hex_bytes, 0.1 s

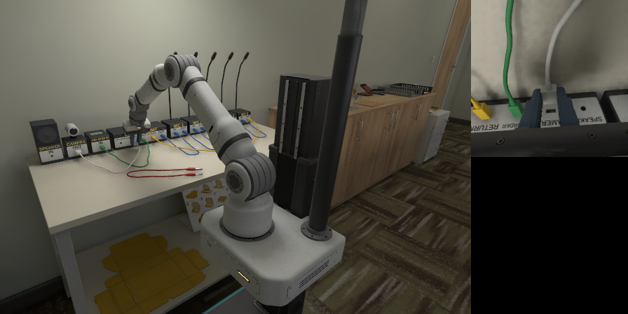R -458 457 1244, -28 90 33, -77 0 -63, 19. Base. Camera 1301, 1 38 92, 100 -3 0

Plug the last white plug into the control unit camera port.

7FB800800800800800FFF800800800
